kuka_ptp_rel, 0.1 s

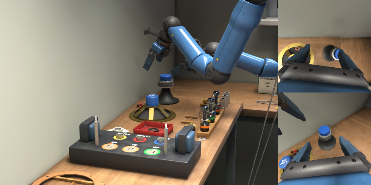R joints -44 12 98 -38 -66 -137, 575 84 168, 85 3 -53, 4 -100 0, 94. L joints -2 21 106 0 -92 -160, 647 196 212, 57 -2 -82, 25 -95 19, 94. Torso joints 736. Base. Camera -924 1567 643, 75 -61 -26, -64 -77 -2

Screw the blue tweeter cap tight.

END
